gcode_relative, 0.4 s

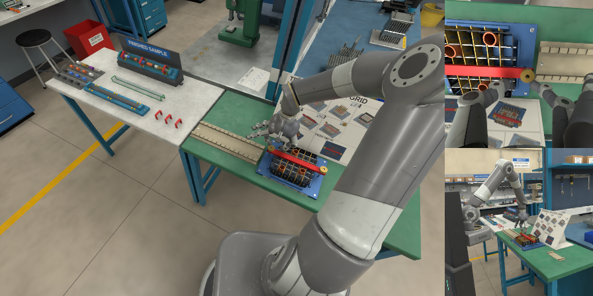R 570 -25 94, 0 0 -100, 39 92 0, 38, tips 0 -29 176, 30 124 157, 0 32 179, -30 125 157. Base. Camera 14 164 816, 58 5 -81, 9 -100 0

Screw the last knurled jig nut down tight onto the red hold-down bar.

G91 G1 X11.6 Y17.2 Z0.0 A0.0 B0.0 C0.0 S33.2
M100 (middle) 0.0 -0.3 0.1
M100 (base) 0.3 0.0 -0.1
